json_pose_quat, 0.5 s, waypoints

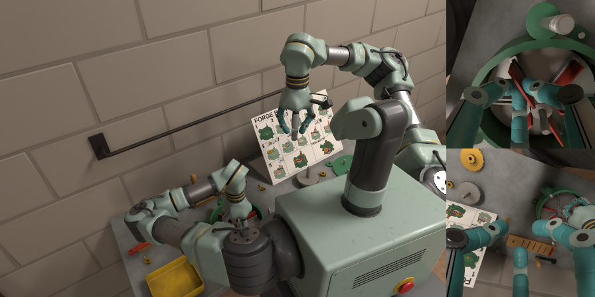R 376 -66 390, 0 0 -100, 0 100 0, 31, tips 0 -24 147, 20 12 147, -20 12 147. L 341 146 75, -7 2 -100, 31 95 0, 0, tips 0 10 147, 6 -5 146, -5 -5 146. Base. Camera -255 320 876, 78 -20 -59, -32 -94 -10
{"right": {"position": [0.376, -0.066, 0.390], "rotation": [0.001, 0.000, -1.000, 0.001], "gripper": 0.031, "thumb": [0.000, -0.024, 0.147], "index": [0.020, 0.012, 0.147], "middle": [-0.020, 0.012, 0.147]}, "left": {"position": [0.341, 0.146, 0.075], "rotation": [0.035, -0.154, -0.987, -0.006], "gripper": 0.000, "thumb": [0.000, 0.010, 0.147], "index": [0.006, -0.005, 0.146], "middle": [-0.005, -0.005, 0.146]}, "base": [0.000, 0.000, 0.000]}

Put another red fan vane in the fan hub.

{"right": {"gripper": 0.032, "thumb": [0.000, -0.024, 0.146], "index": [0.021, 0.012, 0.147], "middle": [-0.021, 0.012, 0.147]}, "left": {"position": [0.341, 0.146, 0.065], "rotation": [0.032, -0.153, -0.988, -0.003], "gripper": 0.002, "thumb": [0.000, -0.005, 0.139], "index": [-0.011, 0.006, 0.135], "middle": [0.010, 0.007, 0.134]}}
